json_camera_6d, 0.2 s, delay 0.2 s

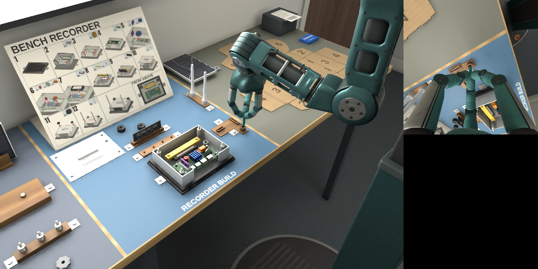R 124 -63 1020, -1 76 65, -31 62 -72, 3, tips 0 -10 152, 8 5 152, -8 5 152. Base. Camera 1486, 1 -76 -65
{"arm": {"position": [0.124, -0.063, 1.020], "rotation": [0.951, 0.208, -0.229, -0.309, 0.617, -0.724], "gripper": 0.003, "thumb": [0.000, -0.010, 0.152], "index": [0.008, 0.005, 0.152], "middle": [-0.008, 0.005, 0.152]}, "base": [0.000, 0.000, 0.000]}

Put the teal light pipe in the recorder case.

{"arm": {"position": [0.087, -0.072, 0.981], "rotation": [0.990, 0.097, -0.102, -0.141, 0.645, -0.752], "gripper": 0.000, "thumb": [0.000, 0.000, 0.146], "index": [-0.005, -0.003, 0.144], "middle": [0.006, -0.003, 0.143]}, "base": [0.000, 0.000, 0.000]}
